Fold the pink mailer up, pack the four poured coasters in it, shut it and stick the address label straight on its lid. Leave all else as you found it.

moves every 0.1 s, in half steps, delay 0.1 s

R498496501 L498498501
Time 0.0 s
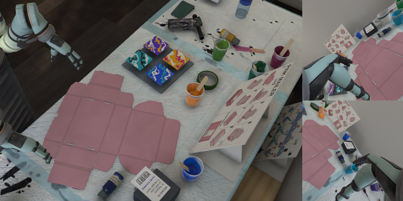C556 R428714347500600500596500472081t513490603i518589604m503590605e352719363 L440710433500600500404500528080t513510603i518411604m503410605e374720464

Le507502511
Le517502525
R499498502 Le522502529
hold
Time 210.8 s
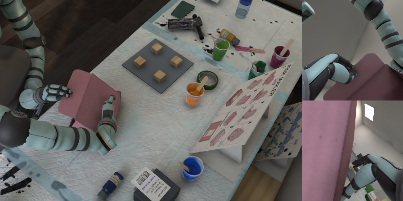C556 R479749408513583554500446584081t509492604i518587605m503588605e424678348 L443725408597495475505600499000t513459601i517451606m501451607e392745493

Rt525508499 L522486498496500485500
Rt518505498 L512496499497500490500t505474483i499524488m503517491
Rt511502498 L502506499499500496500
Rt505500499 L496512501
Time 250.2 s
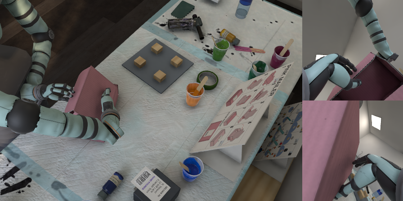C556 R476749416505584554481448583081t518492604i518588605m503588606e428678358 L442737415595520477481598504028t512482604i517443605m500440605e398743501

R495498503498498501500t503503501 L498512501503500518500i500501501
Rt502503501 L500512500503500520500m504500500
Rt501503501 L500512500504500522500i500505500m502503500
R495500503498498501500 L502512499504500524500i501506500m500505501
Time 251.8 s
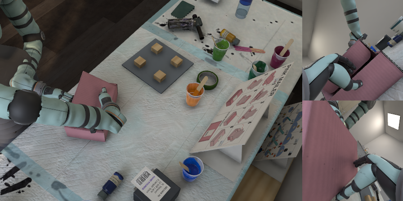C556 R474751417504593538465466587081t513491604i516591603m503588606e430673363 L439754416565574482427568512030t513483604i518439605m503441605e388746501

L471480508m500494501
Ri504494503 Lm500496500
Ri504494503 Lm500500499
Ri504493503 Lm500502499
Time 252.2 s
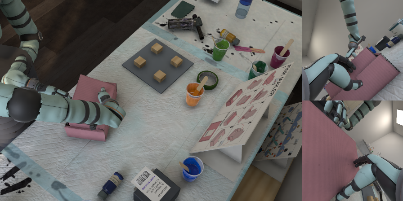C556 R474752418506595531463473589081t513491604i517592603m503588606e430671363 L433751417565574482427567512032t513483604i518439605m503436606e385747502

Ri504492503
hold
Ri503492503 L496496499
hold
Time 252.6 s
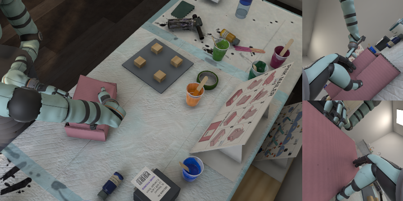C556 R474752418506595531463473589081t513491604i518590604m503588606e430671363 L433751417565574482427567512032t513483604i518439605m503438605e385747502

hold
hold
Ri502492503
L506476507504504507500
Ri502491503 L519438518509510518500
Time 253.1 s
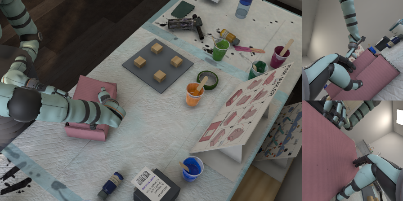C556 R474752418506595531463473589081t513491604i518589604m503588606e430671363 L433750417564575482426566513032t513483604i518439605m503438605e385747501

Ri501494502 L538422519513514526500e529496491
Rt500505501i500495502m500499500 L555432513513516528500e541492473
Rt500509502i499493502m500497500 L566456501513514526500e545490468
Rt500512502i499492502m500495500 L570490492511512520500e549486473
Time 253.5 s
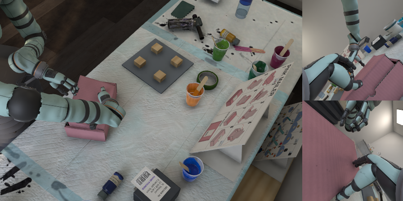C556 R474752418506595531463473589081t513493604i518588605m503588606e430671363 L443737420547587484417549526032t513483604i518439605m503438605e390746499

Rt500506502i500494502m500497500 L551516491508508514500e539488492
Rt501502501i500495502m501500500 L518534497
Rt501498500i501497501m500502500 L494540502
Rt501497500i501498501 L488538503
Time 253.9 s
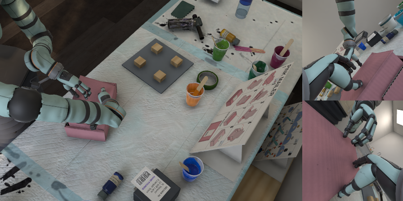C556 R474752418506595531462473589076t512497605i517587605m504585606e430671363 L451741419538592486414540532031t513483604i518439605m503438605e397744497

R498500501498500499500t501497499m500502500 L490532503
R498498501 L494524502
Rt501496499i500503499m500502500 L496518499t499503501
Rt501496499 L498514499
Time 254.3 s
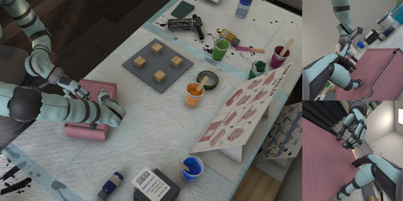C556 R474752418506595530462475589080t512494604i518585605m504587606e430671364 L450748419538591486414541532029t513481604i518439605m503438605e396744501

Rt501496499 L498510501t500504501
Rt501498499
Lt500505501
hold
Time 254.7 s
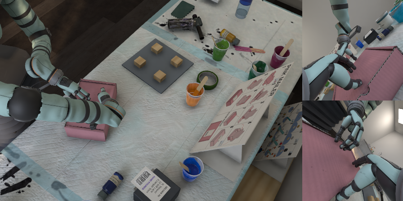C556 R474752418506595530462475589081t513491604i518586605m504588606e430671363 L449750419538591486414541532029t512481604i518439605m503438605e395744501

hold
Lt500506500
Re494518483 Lt500507500
R496498501e490536468
Re487542466 Lt500508501
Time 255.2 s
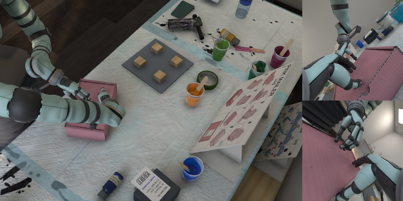C556 R474752418506595530462475589081t513490603i518586605m504588606e429672362 L449750419538591486414540532030t513481604i518439605m503438605e395744501

Re484546471 Lt500508501
Re483550475
Re483550482 Lt500508501
R498496501e482552488
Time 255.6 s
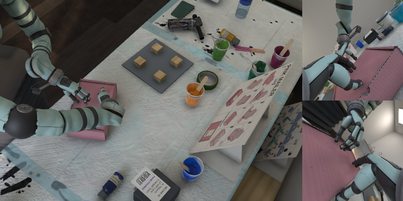C556 R474752418506595530462475589081t513490603i518586605m504588606e426682355 L450750419538591486414541532030t513482604i518439605m503438605e395744501

Re482554492 Lt500509501
R498498501e483554498
Re484548502
hold
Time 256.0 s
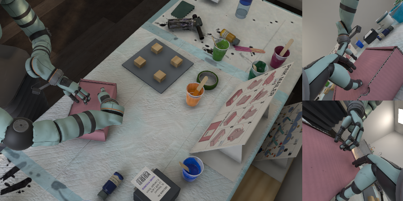C556 R474752418506595530462474589081t513490603i518586605m504588606e422693352 L449749419538591486414540532030t513482604i518439605m503438605e395744501

R498498501 L498502501t500509500
hold
Lt500510500
R498496501t499502501i500501500 Lt500511501i500499500m500499500
R503472489t499511501i500495500m500495499 L492476508t500512501i500498500m500498500
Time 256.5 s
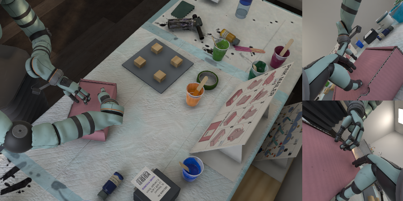C556 R474752418506595530462475589081t513490603i518586605m504588606e421696352 L450750419538591486414540532031t513482604i518439605m503438605e395744501

R511436470t500517501i500489500m500489499 L482436519500502500500t500513501e498502492
R514434459491498498500t500514501i500489500m500489500 L496436516504510501500t500501500e518494497
R516460457476496494500t500511500i500489500m500487500 L524474506511522503500t500494500
R518480458466496490500t500512500i500489500m500488500 L546498501516530504500t500492500
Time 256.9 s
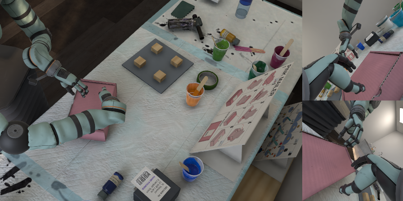C556 R477742411508596525461480590059t513505605i518576605m504578605e422690349 L449740422536592486416539538043t513492605i518437605m503436605e396744501

R519486460466496490500t500512500i500488500m500488500 L554502502516532504500
R518484458466496490500t500510500i500489500m500488500 L564490508514534505500
R516484457466496488500t500503500i500495500m500495500 L571472512512534505500e592440538
R514486457465496486500t500503500i500496500m500495500 L574452516508530506500
